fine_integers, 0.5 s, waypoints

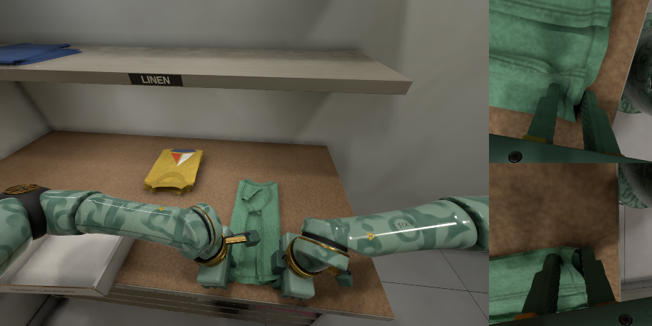R 354 -54 16, 5 25 -97, -100 -1 -6, 23. L 357 60 16, 6 -23 -97, -100 -1 -6, 23. Base. Head 6 40. Camera 178 8 515, 76 7 -65, 10 -100 0
35380,-5402,1577,-20789,20503,2000,2303,35652,6040,1574,21203,-21246,3164,2278,0,0,0,981,7014

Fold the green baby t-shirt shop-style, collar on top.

36212,-5390,1359,-20759,20562,2042,963,36545,6092,1355,21206,-21241,3174,909,8,8,5,977,7013
